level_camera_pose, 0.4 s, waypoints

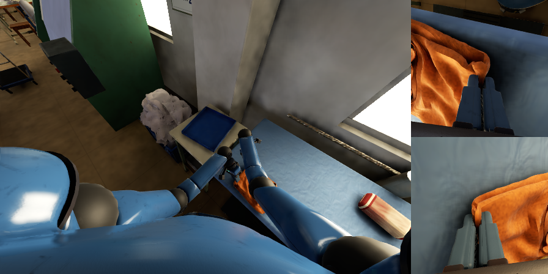R 292 820 362, 31 86 -40, 59 -51 -63, 8. L 186 818 264, 40 86 -32, -58 50 64, 6. Base. Head 10 55. Camera 1682, 0 82 57, 100 0 0
R573705340531586460559449437008 L547704316540586468442550564006 B500500500 E500500

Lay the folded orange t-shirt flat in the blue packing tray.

R566682348502600490559491420004 L537681326517598504441507580004
